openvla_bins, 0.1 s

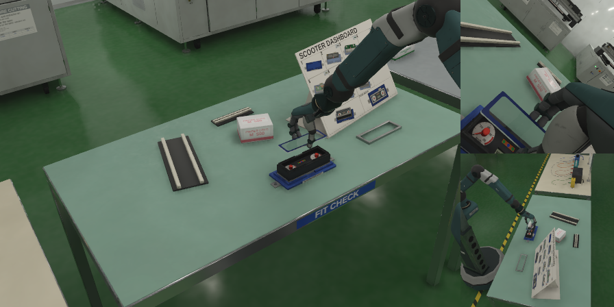R 211 -42 1395, 6 82 57, -53 -46 71, 43, tips 16 17 125, 24 75 125, 6 75 125. Base. Camera 871, -7 -83 -56

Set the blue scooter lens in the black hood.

128 128 128 128 128 128 74 128 128 128 128 128 128 128 128 128 128 128 128
